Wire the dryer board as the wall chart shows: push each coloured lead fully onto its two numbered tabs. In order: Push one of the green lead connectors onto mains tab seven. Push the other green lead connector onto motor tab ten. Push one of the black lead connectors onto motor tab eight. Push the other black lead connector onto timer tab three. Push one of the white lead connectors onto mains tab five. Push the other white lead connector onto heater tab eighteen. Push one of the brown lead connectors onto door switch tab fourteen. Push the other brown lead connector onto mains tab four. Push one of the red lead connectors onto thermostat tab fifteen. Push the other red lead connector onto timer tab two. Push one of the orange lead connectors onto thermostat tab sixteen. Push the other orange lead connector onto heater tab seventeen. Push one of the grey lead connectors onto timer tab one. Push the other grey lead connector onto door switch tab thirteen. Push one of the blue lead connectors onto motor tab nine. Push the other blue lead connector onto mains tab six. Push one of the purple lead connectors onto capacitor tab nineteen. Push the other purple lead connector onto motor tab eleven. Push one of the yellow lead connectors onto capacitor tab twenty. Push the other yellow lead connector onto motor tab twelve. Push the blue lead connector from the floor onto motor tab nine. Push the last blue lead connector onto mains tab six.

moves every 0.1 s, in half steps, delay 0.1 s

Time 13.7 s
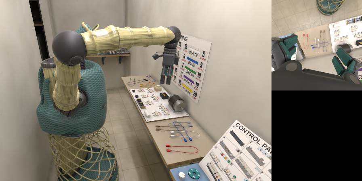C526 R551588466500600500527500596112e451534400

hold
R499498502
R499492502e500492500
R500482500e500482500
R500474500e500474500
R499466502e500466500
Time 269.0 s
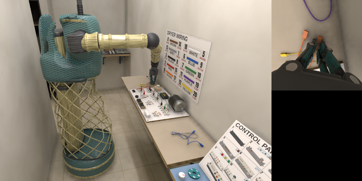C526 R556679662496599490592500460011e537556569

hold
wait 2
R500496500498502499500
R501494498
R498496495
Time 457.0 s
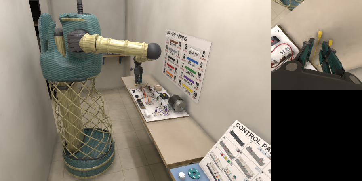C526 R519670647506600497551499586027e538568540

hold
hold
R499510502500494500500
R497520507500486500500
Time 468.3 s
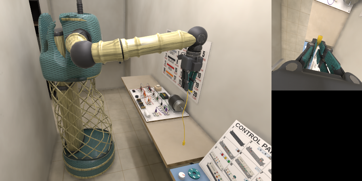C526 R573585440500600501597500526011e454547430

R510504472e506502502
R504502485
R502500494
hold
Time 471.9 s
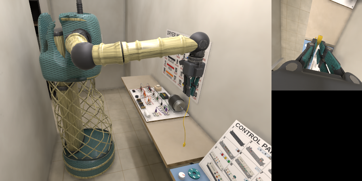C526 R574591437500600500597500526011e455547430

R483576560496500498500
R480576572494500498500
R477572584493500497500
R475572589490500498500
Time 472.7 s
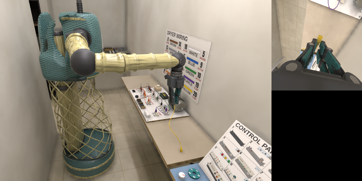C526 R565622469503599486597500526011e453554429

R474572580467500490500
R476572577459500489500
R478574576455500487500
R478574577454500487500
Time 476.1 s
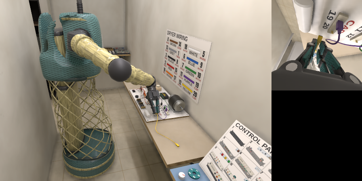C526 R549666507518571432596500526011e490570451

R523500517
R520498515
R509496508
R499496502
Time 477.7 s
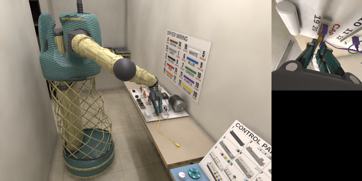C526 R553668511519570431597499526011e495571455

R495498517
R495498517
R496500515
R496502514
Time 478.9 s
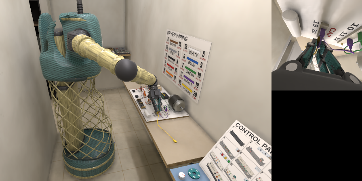C526 R552667515519570431596499526011e497573457

hold
hold
R498502504502500501490
hold
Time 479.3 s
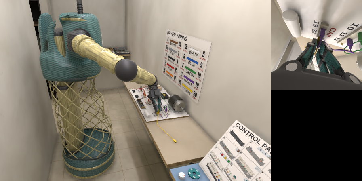C526 R552667515519570431596499526011e497573457

hold
hold
R498504504
R499508502
R499514502
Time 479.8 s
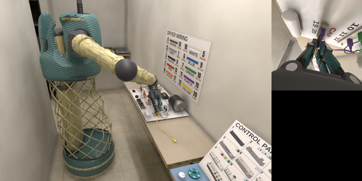C526 R552667515519570431597499526011e497573457

R499516502
R500520500
R500522500
R501520498
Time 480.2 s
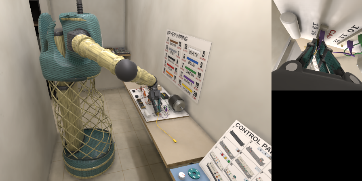C526 R553669515519570431597499526011e497573457

R499524497
R499530497
R503502499500500500500
R503502499501500503500
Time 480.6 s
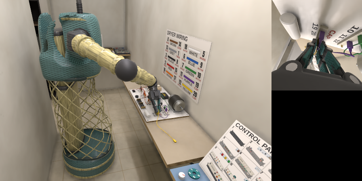C526 R552669515520569431596499526011e498574458

hold
R500502500501500498500
hold
hold
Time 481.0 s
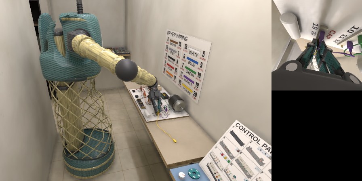C526 R553669515519570431596500526011e498573458

R499500502502500501500
hold
R499498502
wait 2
R499498502500500500515
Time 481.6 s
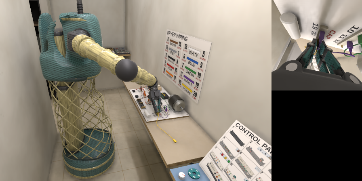C526 R553669515519571432596500526011e497573457

hold
hold
hold
R499492497502504501500
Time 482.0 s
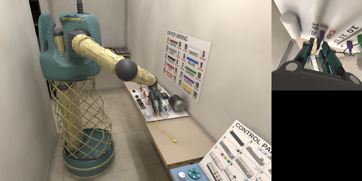C526 R553669515519571432596500526026e497573457

R500480496504508502500
R502458490510518502500
R504432480518534503500
R507428468523550501500e461480464
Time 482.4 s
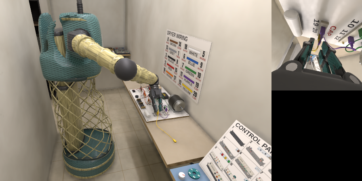C526 R553665514513573433598500520026e496571455

R508446460524564499500e471470472
R510470452523574497500e476472479
R514482452519578495500
R512494453516578494500
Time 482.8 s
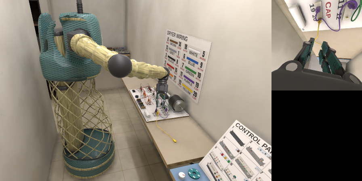C526 R554653505487584448597499474026e489564449

R512500451515578491500
R512502451514576488500
R512504451512576488500e456510470
R514504452509576484500e457514473
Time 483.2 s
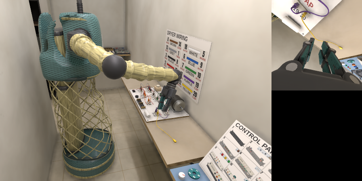C526 R557653495468590472566500425026e482565444

R514506452507576483500
R514504452505578483500
R513506454503576484500
R517504451499576482500
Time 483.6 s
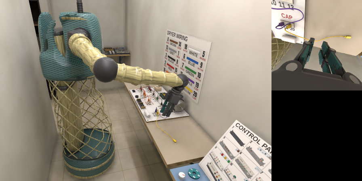C526 R560654484469595496514500401026e473566438

R515504450496576483500e450504474
R514504452494576482500
R514508452494578484500
R514510452491578485500
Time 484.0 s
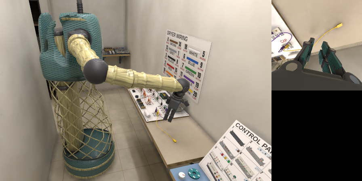C526 R564655473483598508457500410026e463567433

R513518455490578489500
R511530464491572492500
R508548475493564495500
R504552485494550498500
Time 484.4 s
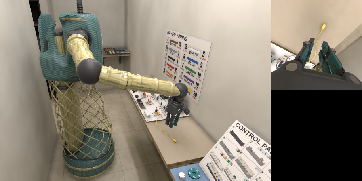C526 R567659463495600508415500448026e458566431

R502544496496534498500
R501526503498518499500e499516502
R498510504e496510500
R497502501
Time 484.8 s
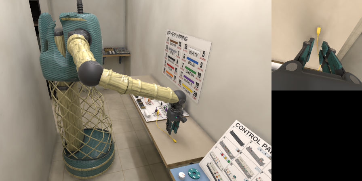C526 R568669461498600506404500473026e459569431

hold
hold
R504512495500490500500
R507526488500480500500
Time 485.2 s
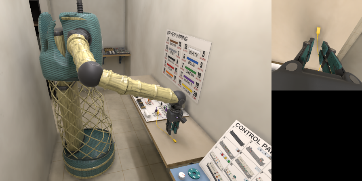C526 R567669461498600506404500473026e459570432

R509532484500476500500
R509532484501478498500
R505528493501486498500
R501522498
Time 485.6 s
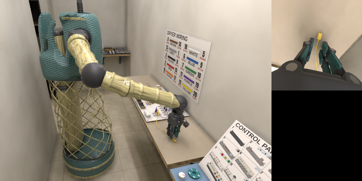C526 R569676458497600506409500458026e462572433

R499514502
R499510502
hold
R499506502
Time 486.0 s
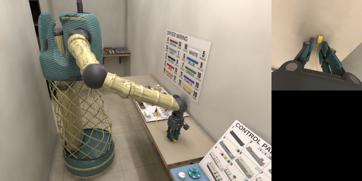C526 R569679457498600506410501457026e463573434

hold
R499506502500500500487
hold
R499506502502500501500
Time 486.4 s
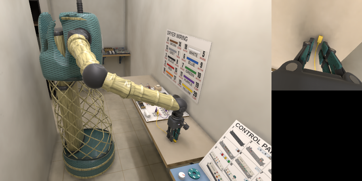C526 R569679457498600505410500457025e463573434

R501504503
R501504503502500501496
hold
hold
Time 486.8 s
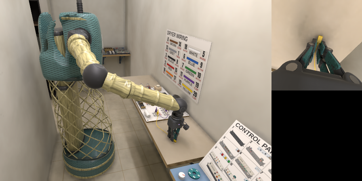C526 R569679457497600506410500457011e463573434

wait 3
R499494506502502501500
R496480514504504502500
R492454525508506501500
R487428536512510503500
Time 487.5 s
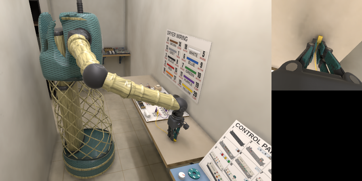C526 R569678459497600507409500458011e463572434

R484402548513514506500
R482386562517516507500e473478486
R485384576520516509500
R488390588522512509500
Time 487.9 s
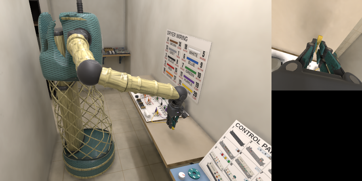C526 R566659468495598517406501467011e457567431

R497402603525508508500
R502416618527504509500
R507428627528502510500
R509432630528500510500e542502518
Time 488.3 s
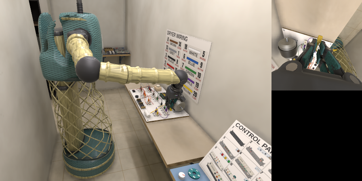C526 R565638490492594534404501474011e458563431

R509434630527500507500e543506521
R509440630529500508500e546510524
R511470622533500510500
R511516611535500511500
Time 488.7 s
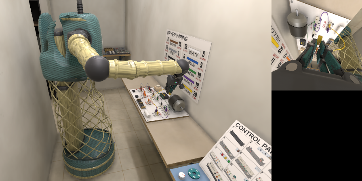C526 R567624517487585552403500474011e467564435

R511572561529500508500
R509616510524500506500
R507634483520500504500e506562511
R505630478516502503500e507566514
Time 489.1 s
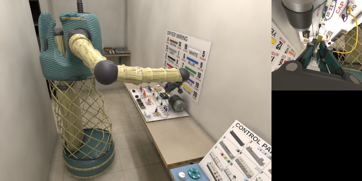C526 R570637531481571568404499474011e475572440

R506610476510502502500
R507586475504500500500
R504556480
R504532486
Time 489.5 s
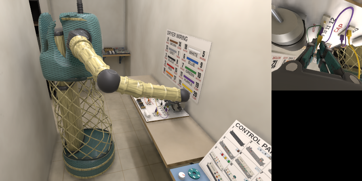C526 R571661525480565574404500474011e477583443

R501514492500502500500
hold
hold
hold
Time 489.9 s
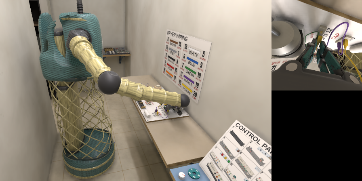C526 R571665523480564574403500474011e477585444

R499506506
R499514508
R498514504
R501506498
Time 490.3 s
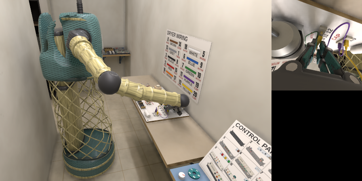C526 R571667524480564574403500474011e477585444

R500502496
R502502494
R503502493
R503502488
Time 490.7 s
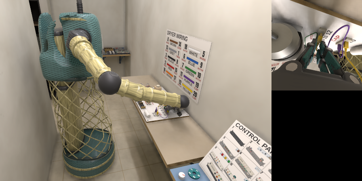C526 R571668524480564574403500474011e478586444

R504502486
R504502485
R504502485496500498500
R504504485
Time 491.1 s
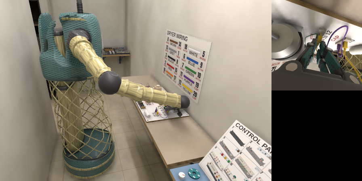C526 R572667522480563575403500474012e478586444

R504504486
R503504488
hold
hold
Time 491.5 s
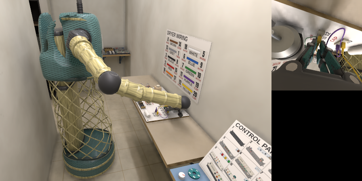C526 R572667521480564574403500474012e477585444

R502504494
hold
R502504494498500499494
R502504496498500499494
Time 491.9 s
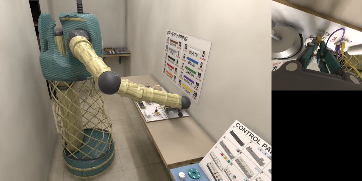C526 R572667520480564574403500474011e477586444

R502504496496500498494
hold
R502504494498500499500
R501504492508500501500
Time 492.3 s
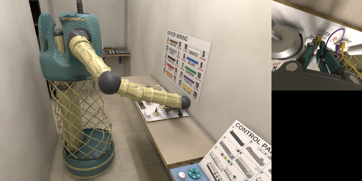C526 R572667520480564574404500474011e478585444

R502504490514500504500
R503508493510500502500
R502512496502500501500
R501516498
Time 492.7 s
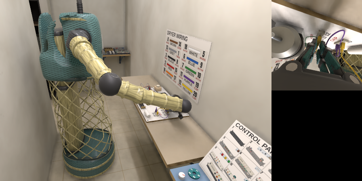C526 R573667519478557579404500473011e478588445

R501520498
R500522500
R500524500
R499524502
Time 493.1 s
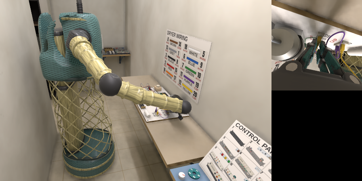C526 R573669519478557580404500474011e478589446

R499530502
R499534502
R503502499500500500500
R503500499497500501500
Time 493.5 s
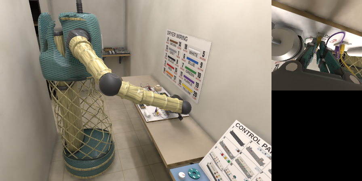C526 R572669519478556580404501473011e479589446

hold
hold
hold
hold
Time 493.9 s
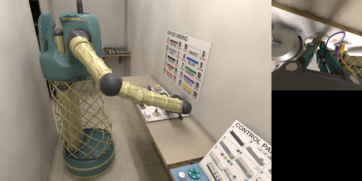C526 R573669519478557579404500473011e479589446

R501500498498502499500
hold
hold
R501498498
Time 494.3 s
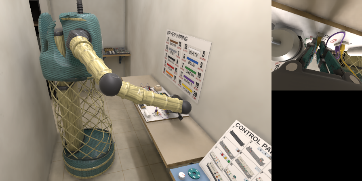C526 R573669519478557579403500474011e478588446

hold
hold
R501496498
hold
hold
R499498502500500500500
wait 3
R500498500500500500515
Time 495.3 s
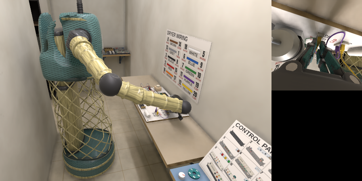C526 R573669519479557579403500474011e478588445

hold
hold
hold
R501496498
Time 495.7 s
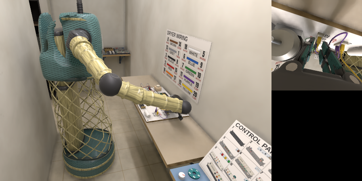C526 R573669519479557579403500474026e478588445

R503484488498500499500
R507468473
R512448453
R517430435496500498500
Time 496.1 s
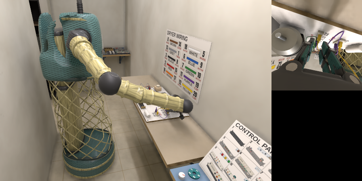C526 R574664515479558579403500474026e478586445

R522410424485500496500
R522398424471500492500
R518392434452498486500e478428475
R513390445435498483500
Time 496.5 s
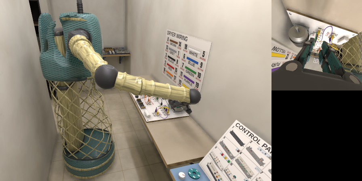C526 R578645498482570569403501474026e474575440

R507388457428496480500
R496386479431486477500
R476388509445470481500
R457390538461456485500e496456498
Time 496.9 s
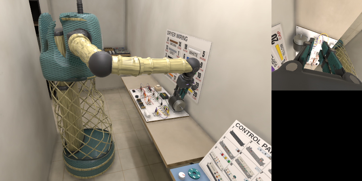C526 R579621491492596527406502467026e470559436

R443400562476446490500e493472497
R433410576488440493500
R431414579493438495500
R432414582494438498500
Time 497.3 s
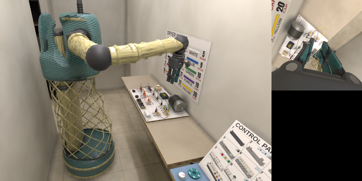C526 R566600504494599509426502432026e468552435

R431416584496438498500
R431416584497438497500
R432414582498440495500e515474511
R432414582498440495500e522472516
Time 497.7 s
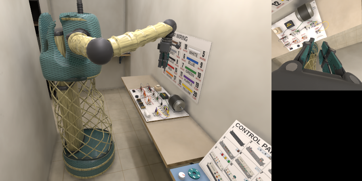C526 R552581521496600503464501407026e469545437

R432416582499438497500e528470521
R436420579499440497500
R441428572502446496500
R451440559502458496500
